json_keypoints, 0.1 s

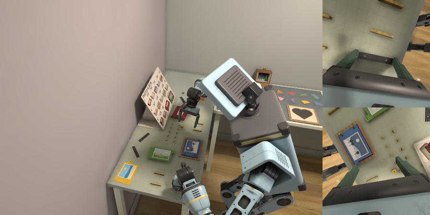R 407 -266 113, 14 31 -94, 92 -40 0, 107. L 398 173 15, -2 -29 -96, -100 8 0, 99. Base. Camera 418 1006 1222, 10 -78 -61, -99 -13 0
{"right": {"points": [390.7, -303.3, 225.5, 349.0, -240.4, 112.6, 465.3, -291.2, 112.7]}, "left": {"points": [400.3, 208.0, 129.6, 338.7, 178.4, 14.5, 456.8, 168.4, 14.9]}, "base": [0.0, 0.0, 0.000]}

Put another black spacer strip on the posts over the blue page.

{"right": {"points": [390.9, -303.3, 225.5, 349.3, -240.3, 112.6, 465.6, -291.1, 112.7]}, "left": {"points": [399.7, 206.3, 143.2, 340.2, 176.4, 27.7, 455.7, 166.6, 28.9]}}
